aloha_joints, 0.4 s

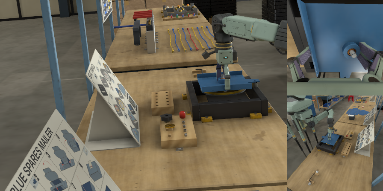R joints -59 107 78 125 69 89 -68, 599 -51 95, 1 -1 -100, 0 -100 1, 120. Torso joints 619. Base. Camera 856 1699 614, 4 -96 -29, -100 -1 -9
[-1.023, 1.864, 1.358, 2.184, 1.212, 1.559, -1.190, 1.00, 0.619, 0.000, 0.000, 0.000]

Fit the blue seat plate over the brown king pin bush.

[-1.024, 1.869, 1.344, 2.173, 1.193, 1.569, -1.182, 1.00, 0.618, 0.000, 0.000, 0.000]
